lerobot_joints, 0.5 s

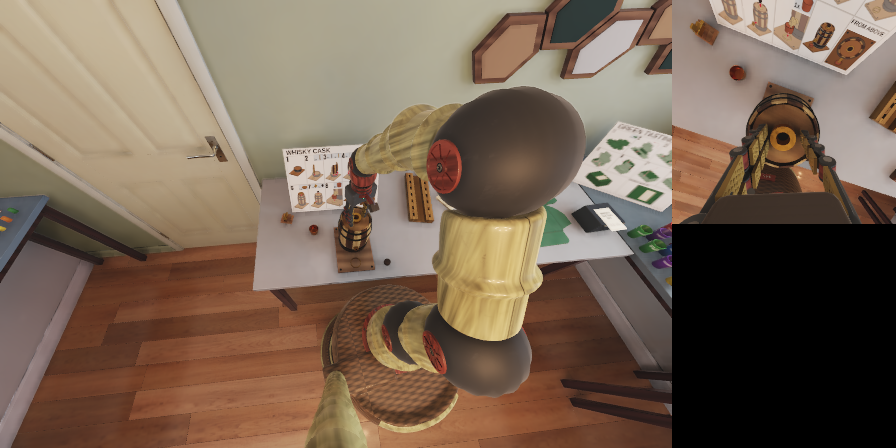R joints 2 -7 36 112 0 40 -15, 445 -17 228, 0 0 -100, 22 -98 0, 51. Torso joints 267. Base. Camera 40 174 942, 48 -13 -87, -26 -97 0
{"j1.pos": 2.4, "j2.pos": -7.4, "j3.pos": 35.6, "j4.pos": 111.9, "j5.pos": -0.2, "j6.pos": 39.6, "j7.pos": -15.0, "grip.pos": 39, "t1.pos": 267.5, "forward.pos": 0.0, "left.pos": 0.0, "turn_left.pos": 0.0}

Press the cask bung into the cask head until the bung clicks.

{"j1.pos": 2.5, "j2.pos": -9.0, "j3.pos": 33.8, "j4.pos": 111.9, "j5.pos": -0.2, "j6.pos": 42.9, "j7.pos": -15.1, "grip.pos": 39, "t1.pos": 267.5, "forward.pos": 0.0, "left.pos": 0.0, "turn_left.pos": 0.0}
